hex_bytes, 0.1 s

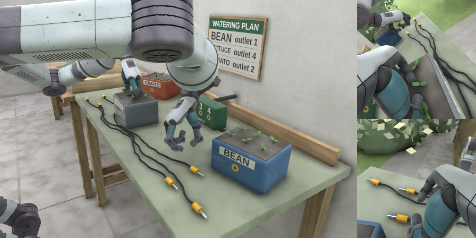R 29 417 717, 24 90 -36, -84 0 -55, 16, tips 24 33 133, 26 84 135, 8 54 93. L -204 377 1107, 2 100 -3, -55 3 84, 17, tips 26 -32 133, 25 -84 135, 8 -54 93. Base. Camera 1306, 0 40 92, 100 0 0

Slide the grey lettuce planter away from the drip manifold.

7F37FF86081A7FE7CDDE08008008008008008008008008007E37F97A6800800800D04800800800800800800800800800800800800
